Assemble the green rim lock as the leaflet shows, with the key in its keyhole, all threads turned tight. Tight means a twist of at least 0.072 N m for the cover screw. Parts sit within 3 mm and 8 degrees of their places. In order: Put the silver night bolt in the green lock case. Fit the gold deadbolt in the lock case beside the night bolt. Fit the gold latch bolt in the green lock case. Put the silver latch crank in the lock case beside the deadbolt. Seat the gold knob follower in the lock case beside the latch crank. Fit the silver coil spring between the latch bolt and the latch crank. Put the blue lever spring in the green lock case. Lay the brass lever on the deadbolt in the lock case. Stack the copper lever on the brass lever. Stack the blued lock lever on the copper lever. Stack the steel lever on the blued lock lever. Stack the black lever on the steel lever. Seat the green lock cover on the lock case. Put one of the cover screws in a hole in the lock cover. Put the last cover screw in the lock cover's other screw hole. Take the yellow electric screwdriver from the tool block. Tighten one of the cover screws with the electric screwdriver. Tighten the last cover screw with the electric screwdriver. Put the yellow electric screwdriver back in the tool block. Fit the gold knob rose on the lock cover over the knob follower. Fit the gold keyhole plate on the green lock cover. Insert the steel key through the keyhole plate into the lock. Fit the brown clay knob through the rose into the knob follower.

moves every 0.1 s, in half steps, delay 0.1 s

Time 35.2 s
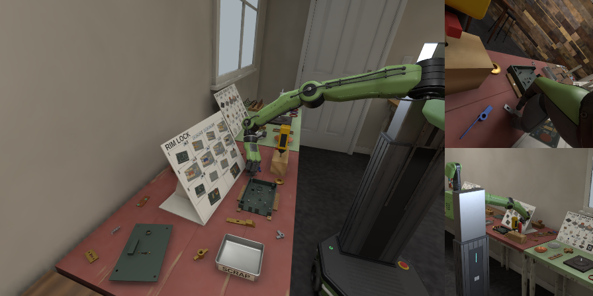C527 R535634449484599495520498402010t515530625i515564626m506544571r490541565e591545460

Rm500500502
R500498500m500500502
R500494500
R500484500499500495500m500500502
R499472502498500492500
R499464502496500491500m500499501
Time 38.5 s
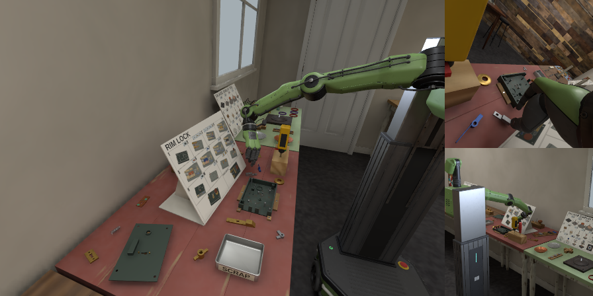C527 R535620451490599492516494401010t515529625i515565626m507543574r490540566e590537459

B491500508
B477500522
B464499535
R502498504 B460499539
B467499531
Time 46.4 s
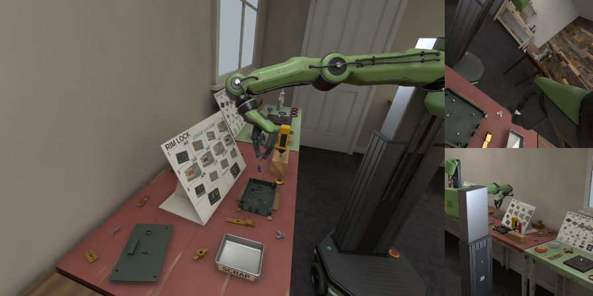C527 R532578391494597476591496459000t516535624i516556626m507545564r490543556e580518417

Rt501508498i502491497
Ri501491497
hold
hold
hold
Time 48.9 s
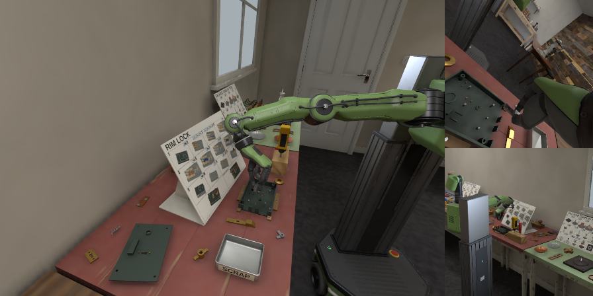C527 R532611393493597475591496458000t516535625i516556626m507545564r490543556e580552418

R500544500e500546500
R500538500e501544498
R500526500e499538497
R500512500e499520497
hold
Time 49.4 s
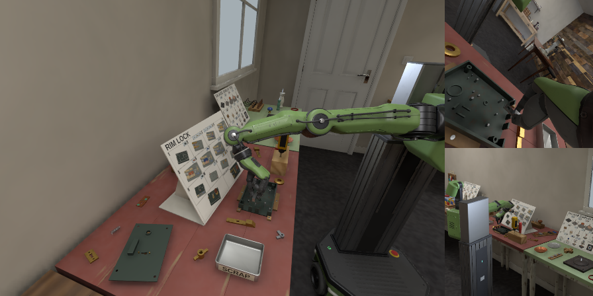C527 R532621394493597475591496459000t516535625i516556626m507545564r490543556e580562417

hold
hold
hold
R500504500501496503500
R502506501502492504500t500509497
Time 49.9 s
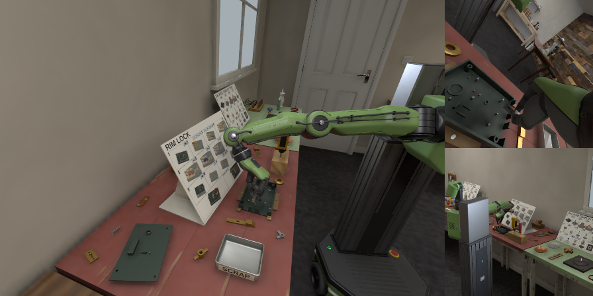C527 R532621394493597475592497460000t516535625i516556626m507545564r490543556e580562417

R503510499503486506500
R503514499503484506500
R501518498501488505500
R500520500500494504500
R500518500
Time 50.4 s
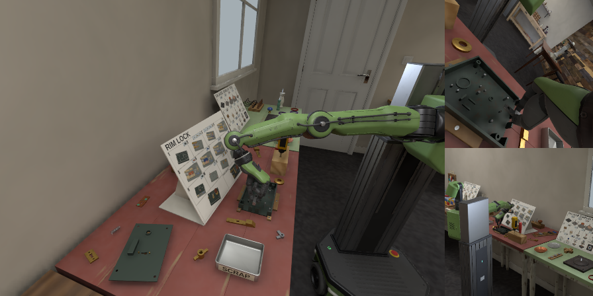C527 R532625393491597476595501469000t515536624i516556626m507545564r490543556e580561416

R502512501
R500506500502500501500
hold
hold
hold
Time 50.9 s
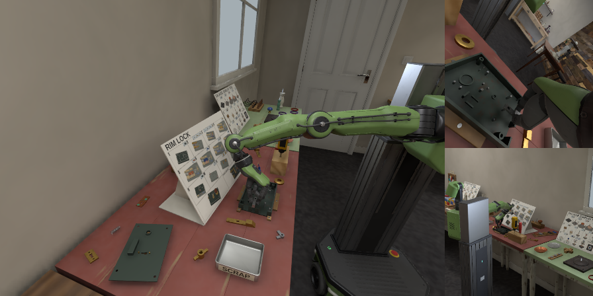C527 R532627394490597477595502469000t515536624i516556626m507545564r490543556e580562416

hold
R501498498498502499500
R501498498497506498500
R501500498
R501502498498504499500
hold
R501502498
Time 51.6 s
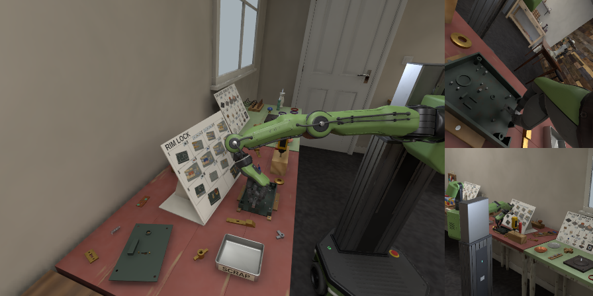C527 R532627393490596475594500465000t515536624i516556626m507545564r490543556e580562417

R500502500
hold
R501500498
R503500499
R503502499
hold
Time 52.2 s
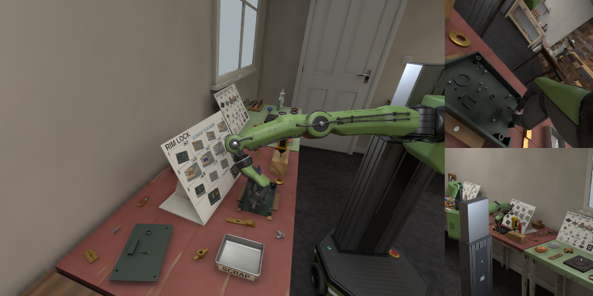C527 R533627393490596475594500466000t515536624i516556626m507545564r490543556e580562417

R500502500
R499500502
R499500502
R500500500
R501502498
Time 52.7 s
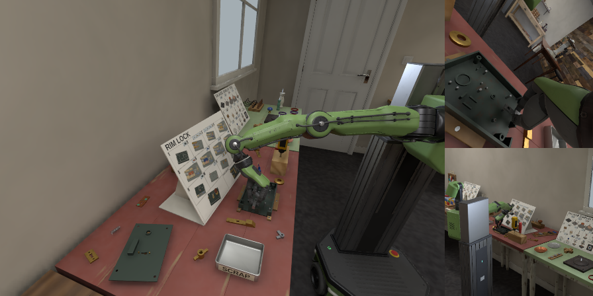C527 R532628393490596475594501465000t515536624i516556626m507545564r490543556e580562417

R501502498
R500502500
hold
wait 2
R500502500502500501500
R500506500
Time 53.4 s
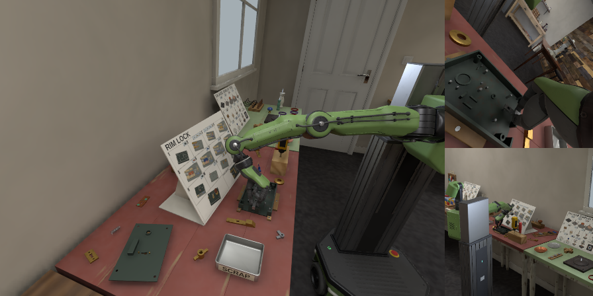C527 R532628393490596475594501465000t515536624i516556626m507545564r490543556e580562417

R501508498
R500510500499500502500
R500510500
R500510500499500502500
R502508501
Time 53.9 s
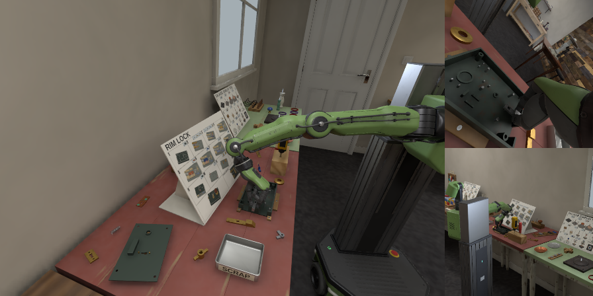C527 R532631393489596475594502465000t515536624i516556626m507545564r490543556e580562418

R502510501
R500508500501500503500
hold
hold
R500500500500500500500i502490497
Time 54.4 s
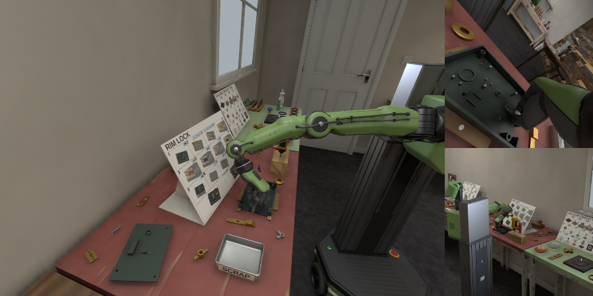C527 R532633393488596476594503465000t515536624i516556626m507545564r490543556e580562418

Rt502509498m500500499
Rt501504499i501495498
Rt499500500i499500500m500500501
Rt499499500i499502500m500500501
Rt500498500i500503500
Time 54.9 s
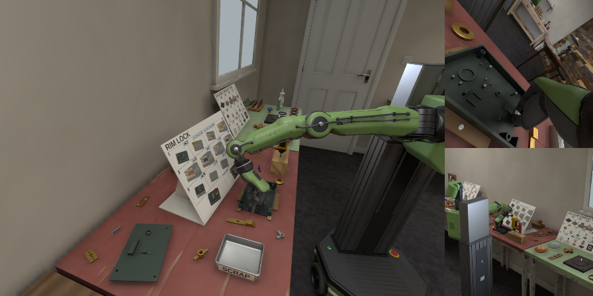C527 R532633393488596475594503465002t515534625i516557626m507545564r490543556e580562418

Rt500496500i500504500
Ri499504500
Rt500498500i499504500
Rt500501500i499504500
hold
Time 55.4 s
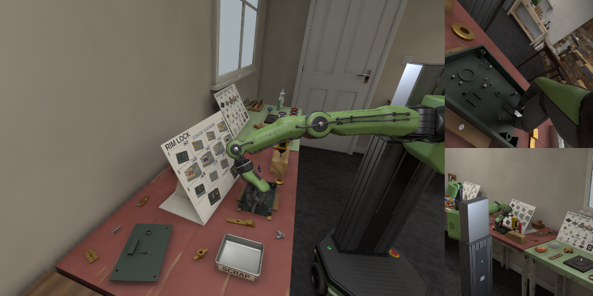C527 R532633393488596475594503465007t515531625i515562626m507545564r490543556e580562418

hold
R500498500
R500494500
R500486500499500497500i500501500m500500502r500499502
R501476498500500496500i500500499m500498504r500499505
R501470498500500496500t500499500i500499500m500499503r500499505
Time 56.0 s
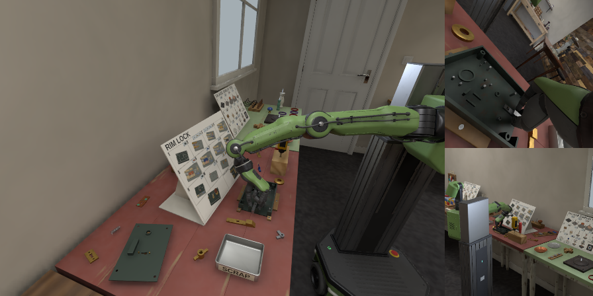C527 R532631393489596475594502465007t515532625i515563626m507544565r490543557e580562418

R500468500500500496500i500499500m500498505r500499505
R500474500r500499504
Rm500499504r500499504
Rr500499503
Rm499501502
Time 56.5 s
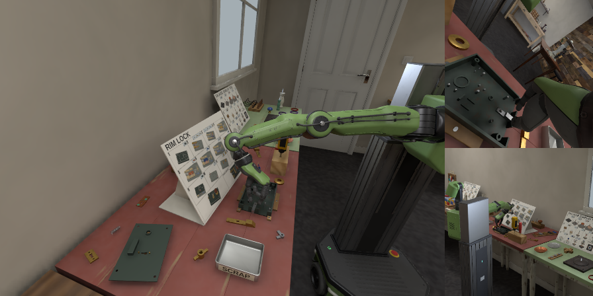C527 R532625393491597476594500465006t515531625i515563626m507542571r490541565e580562417

hold
R502498501
Rm500501501
Rm500501502
R500498500500500500500t500493500i500507500m500501501
R500494500t500488500i500512500
R501488498501502498500
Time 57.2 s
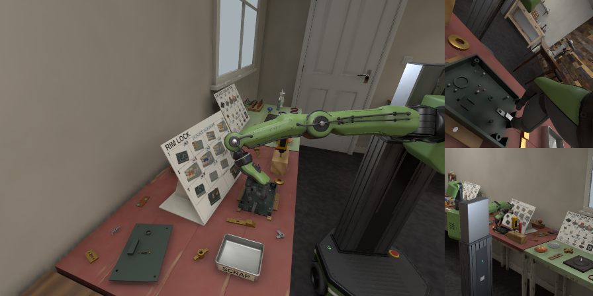C527 R532624393491597476594500465020t515523625i515571626m506544574r490540566e580562417

R502484497502504497500
R500482493508512493500
R500478488515522490500
R500476484518528489500
R501478482519530488500
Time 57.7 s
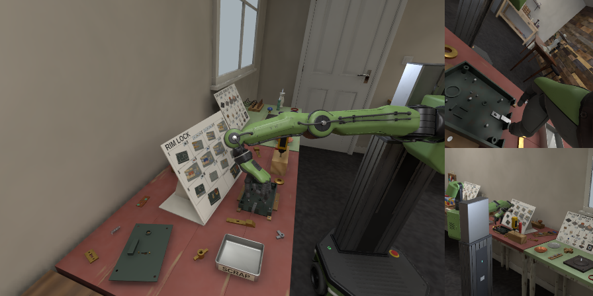C527 R532620391495599485588498453025t515519625i515575626m506544574r490540566e580560414

R501478482519532488500
R502478480519532488500
R502476480516530488500
R502474480516528488500
R503474483515524490500
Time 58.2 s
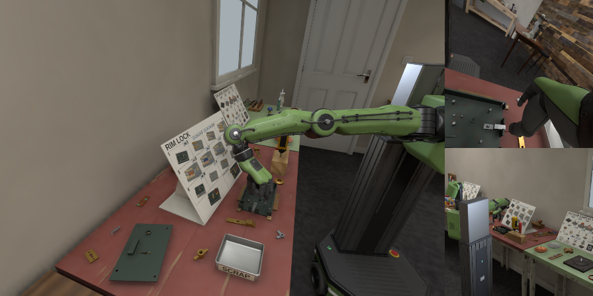C527 R533613386504600503570499429025t515519625i515575626m506544574r490540566e580558411

R503478486511518493500
R503484490507510495500
hold
hold
hold
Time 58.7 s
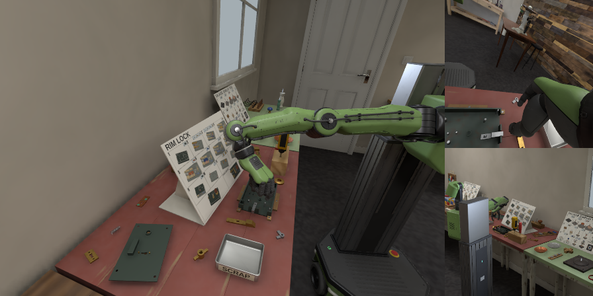C527 R534611385508599507566500425025t515519625i515575626m506544574r490540566e581557409

B497500496
B487500484
B472501467
R501498510 B458502448
R501498514 B448503435
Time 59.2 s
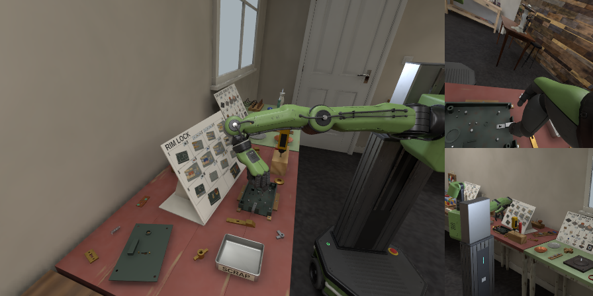C527 R532611408508599507560501420025t515519625i515575626m506544574r490540566e580557428

R501498510 B442504429
B439504427
B441504429
B448504437
B459503450
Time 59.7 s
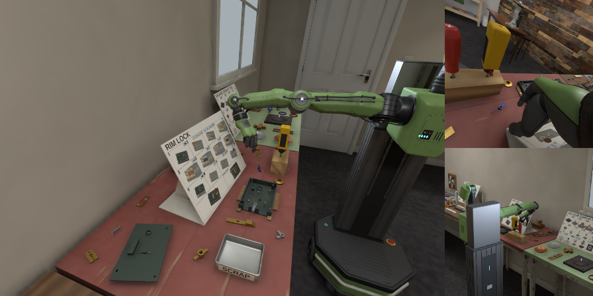C527 R537611482509599504538500408025t515519625i515575626m506544574r490540566e589557489

R500500493 B472502468
R497500489 B486501486
R498500487
hold
R499500497
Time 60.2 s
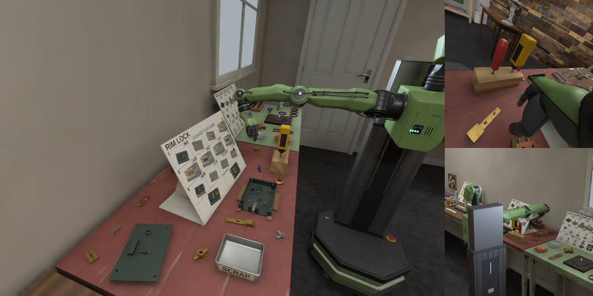C527 R541611498510599503533500406025t515519625i515575626m506544574r490540566e593557503

hold
hold
hold
hold
R506512513500506496500 B500500500
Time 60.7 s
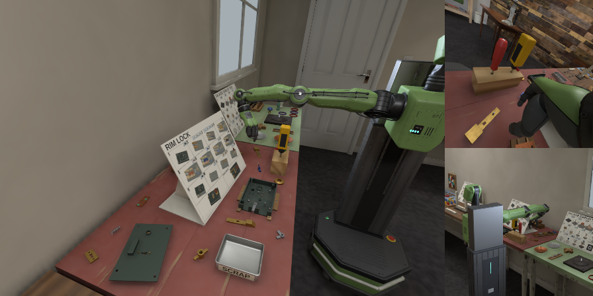C527 R541611498510599504533500406025t515519625i515575626m506544574r490540566e593557503

R515526527501512494500
R522544542501518489500
R527552550502522488500
R526548547501522489500
R521534535501518491500
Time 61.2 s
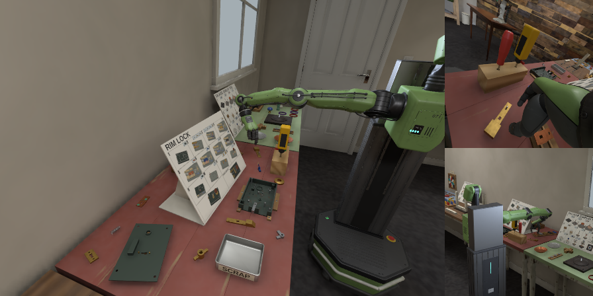C527 R546621508519598503518499402025t515519625i515575626m506544574r490540566e596561510

R512518519
hold
R500500500500500500500
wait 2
R505504507501504498500
R510512515501508494500
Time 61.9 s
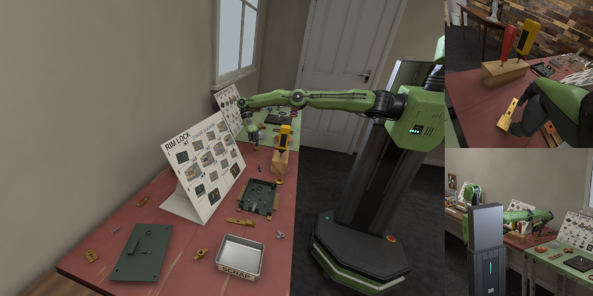C527 R548624511521598502513499401025t515519625i515575626m506544574r490540566e597563512

R513528517502510497500
R513542514500508500500
R507540508501504503500
R502528504
R500518500501500503500
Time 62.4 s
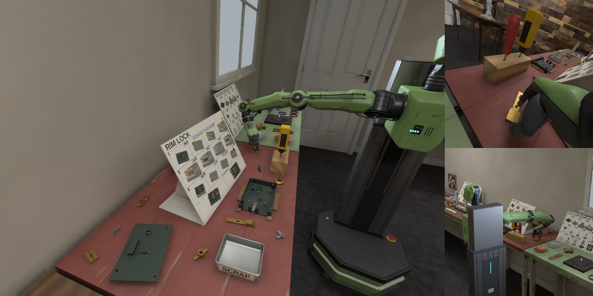C527 R550631514522597501508500400025t515519625i515575626m506544574r490540566e599565516

R500512500
R500506500499500502500
hold
hold
hold
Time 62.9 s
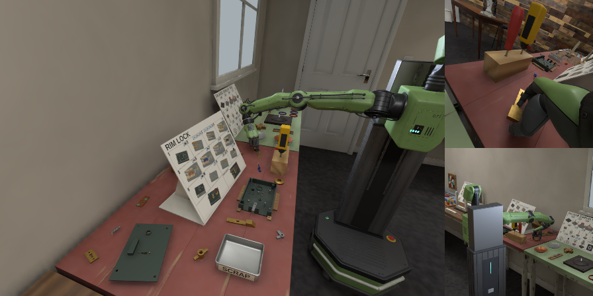C527 R551633514521598501507499400025t515519625i515575626m506544574r490540566e599565516

hold
Rt500506500i499494500
hold
Rt500506500i500494500
Rt500505500i500492500
Rt500505500
Rt500501500i500491499
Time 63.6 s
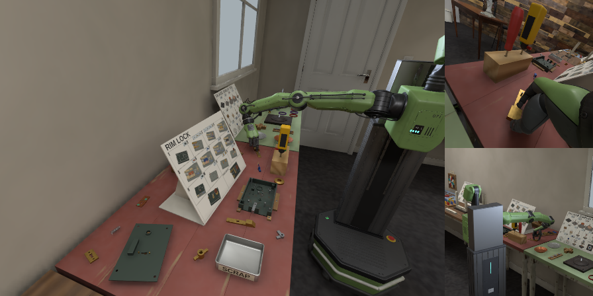C527 R551633514521598501508499400014t515527625i515568626m506544574r490540566e599565516

Ri501491499
Rt500502499i500495499
Rt501510498i502490498m500500499r500500499
Rt501517495i502485495m500500497r500500497
Rt502520494i503481493
Ri503481494m500500497r500500497
R499500502m500500497r500500497
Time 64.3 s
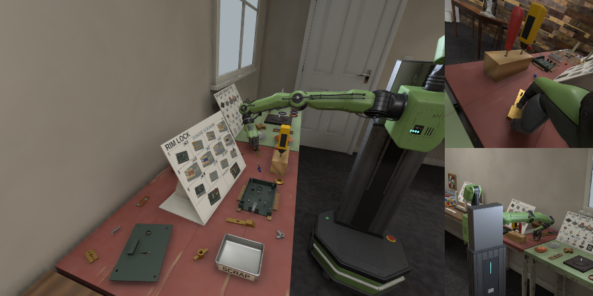C527 R551633514521598501507499400011t515528624i515565626m506544571r490540563e599565516

R499496502m500500497
R500490500501500498500m500500497r500500497
R501482498499500497500t501513497i501486496m500500497
R501474498499500497500t501508498i501490497m500500497r500501497
R500472500499500497500m500500497
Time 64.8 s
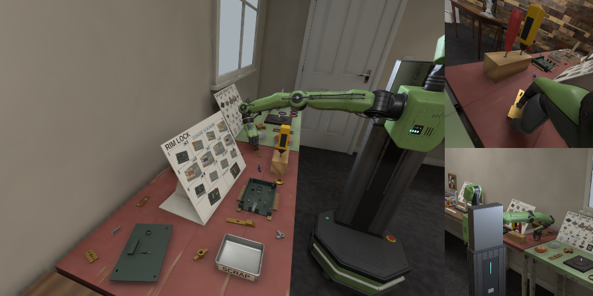C527 R550631514522598500507499400012t515528624i515566626m506544567r490540559e599565516

R500476500499500497500t501510498r500501498
Rt501512497i502488497m500501498r500501499
Rt501514496i502486496r500501499
Rt501516496i502484496r500501499
Rt501517495i502483495
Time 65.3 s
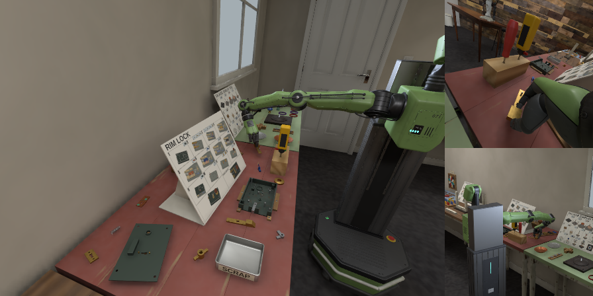C527 R550627514524597500507498400012t515528624i515566626m506545563r490542557e598564515

R501498498t502518495i503481494
R499496497498504499500
R494494494498508499500
R492494493498512499500
R488494489497516498500
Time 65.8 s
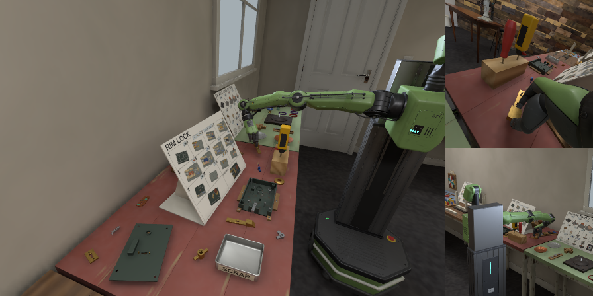C527 R550627513524597499504498400012t515528624i515565626m506545563r490543556e598565515

R482492483495522497500
R476494477493530496500
R471496474493534496500
R469500470494536494500
R467506469496536495500
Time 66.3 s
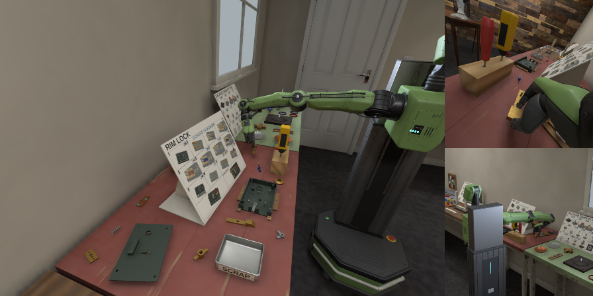C527 R543626507526596487477493403012t515528624i515565626m506545563r490543556e599566515

R470514471498530496500
R476518477499524497500
R486514485501514498500
hold
R499500497
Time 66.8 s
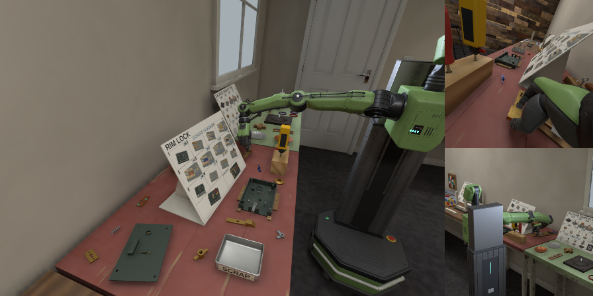C527 R538629501526595482460494409012t515528624i515565626m506545563r490543556e599566515

R500500500
hold
R500498500
R500490500e500492500
R500482500e500484500
R500474500e500474500
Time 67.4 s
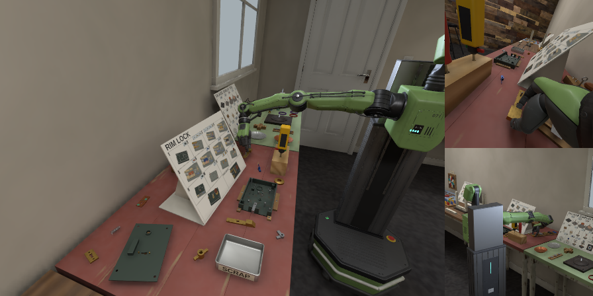C527 R538628501526595482460494409012t515528624i515565626m506545563r490543556e599565515

R501468498e500468500
R501460498e500460500
R503452499e500456500
R502446501e498452499
R502442501e499450497
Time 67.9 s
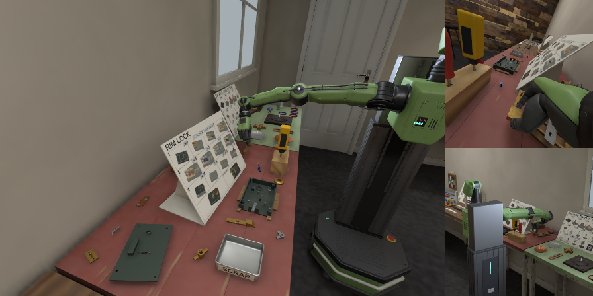C527 R538617501526595482460494409012t515528624i515565626m506545563r490543556e598554515

R501446498e499452497
R501448498e498452499
R503448499e498452499
R502450501e500452500
R503452499e500452500
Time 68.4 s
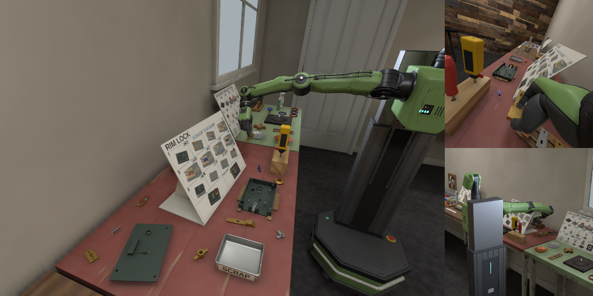C527 R538603501526595482460494409012t515528624i515565626m506545563r490543556e598542515

R503452499e500454500
R503450499e500452500
R501450498e500452500
R501450498e500452500
R503450499e500452500
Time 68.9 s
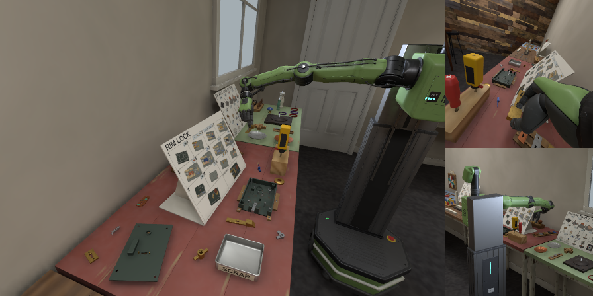C527 R538592501526595482460494409012t515528624i515565626m506545563r490543556e598529515

R502448501e500452500
R502448501e500452500
R503450499e500452500
R501450498e500452500
R501452498e500452500
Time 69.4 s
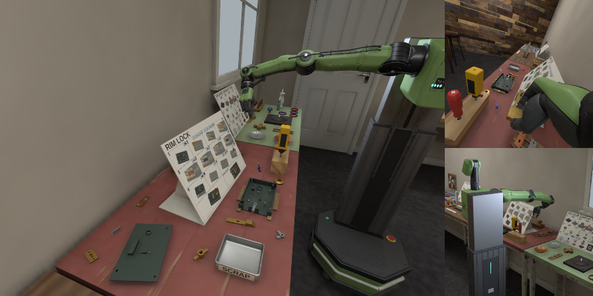C527 R538578501526595482460494409012t515528624i515565626m506545563r490543556e598517515

R501448498e498452499
R503450499e500452500
R502448501e500452500
R502450501e500452500
R503450499e500452500
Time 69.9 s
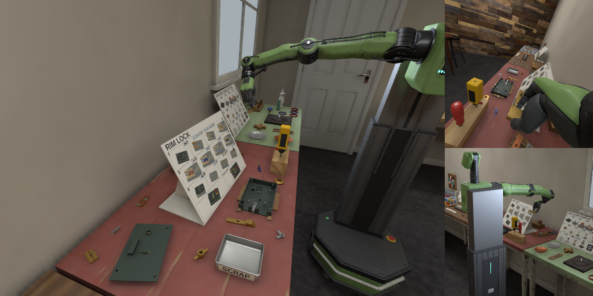C527 R538566501526595482460494409012t515528624i515565626m506545563r490543556e598504515

R501452498e500452500
R503450499e500452500
R503450499e500452500
R503452499e500454500
R501458498e502454501
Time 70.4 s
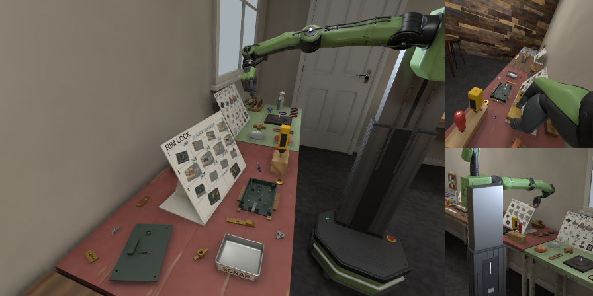C527 R538554501526595482460494409012t515528624i515565626m506545563r490543556e598492515

R500464500e501458503
R502474501e502470501
R502482501e500482500
R500490500e500490500
hold
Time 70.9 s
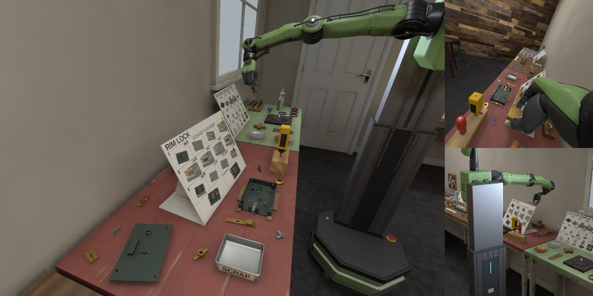C527 R538549501526595482460494409012t515528624i515565626m506545563r490543556e599485516

hold
hold
B504500500
B512500500
B524500500
B536500500
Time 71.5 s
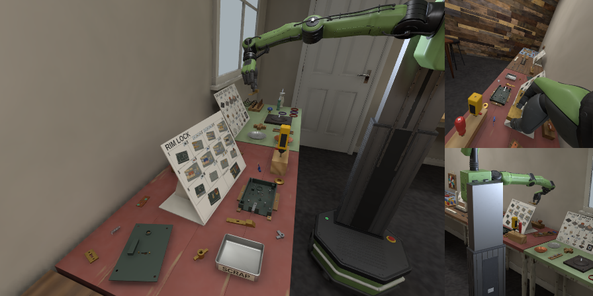C527 R537548499525595482460493409012t515528624i515565626m506545563r490543556e597485511

B547500500
B555500500
B562500500
B567500499
B570500499
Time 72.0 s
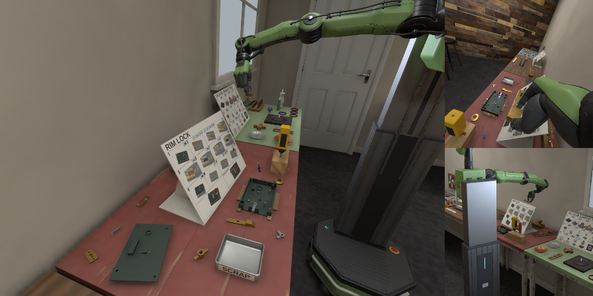C527 R525548475526595482460493409012t515528624i515565626m506545563r490543556e584485486

B571500500
B569500500
B566500500
B560500500
B553500500
